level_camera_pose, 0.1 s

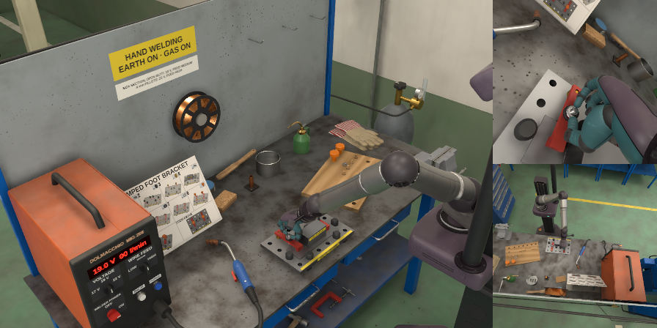R 101 1275 1371, 0 100 0, -68 0 74, 9, tips 17 30 107, 19 62 108, 7 45 62, -10 42 56, -22 42 51. Base. Camera 1332, -3 57 82, 100 5 0
R525819593500600500432500574009t500500500i500500500m500500500r500500500l500500500 B500500500

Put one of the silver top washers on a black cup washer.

R525819593500600500433500574000t500502499i500496498m500499501
